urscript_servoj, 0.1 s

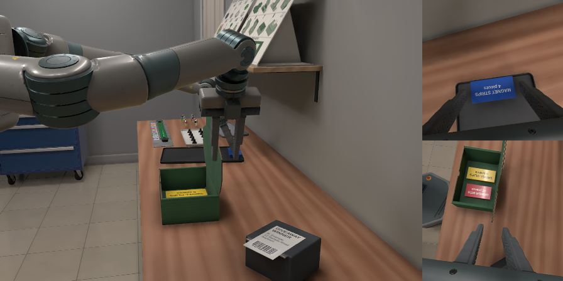R joints 84 11 -74 62 -86 90 -58, 713 27 1016, -11 31 -94, 95 32 0, 40. L joints 60 70 -73 72 -102 52 16, 657 687 842, 40 8 -91, 22 -98 0, 114. Torso joints 732. Base. Camera 832 -852 1298, -16 95 -27, 99 17 -1
servoj([1.4605, 0.1844, -1.2838, 1.0824, -1.5083, 1.5752, -1.0057]) # right
rq_move(175) # right
servoj([1.0413, 1.2289, -1.2753, 1.2493, -1.7838, 0.9100, 0.2756]) # left
rq_move(28) # left
set_torso([0.732])
set_base([0.000, 0.000, 0.0000])

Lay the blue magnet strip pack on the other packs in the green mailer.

servoj([1.4604, 0.1858, -1.2835, 1.0861, -1.5080, 1.5752, -1.0036]) # right
servoj([1.0163, 1.2053, -1.2789, 1.2121, -1.7845, 0.8753, 0.2653]) # left
set_base([0.000, 0.000, 0.0002])
